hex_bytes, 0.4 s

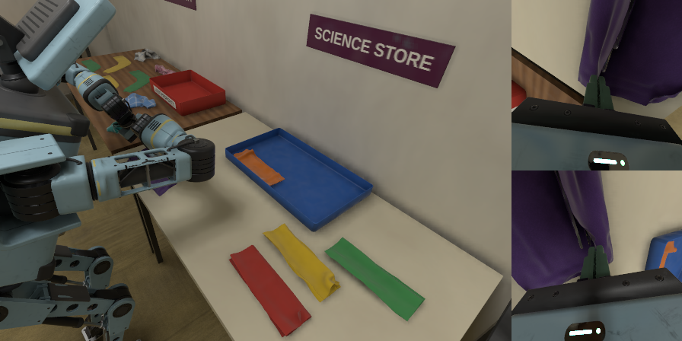R -290 665 899, 30 90 33, 61 -44 66, 2. L -435 666 1027, 33 90 28, -61 43 -66, 2. Base. Camera 714, 1 62 79, 100 -2 0

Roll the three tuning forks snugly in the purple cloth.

8007238428417F87FDF967FA8F98717D58007FCF96800800800
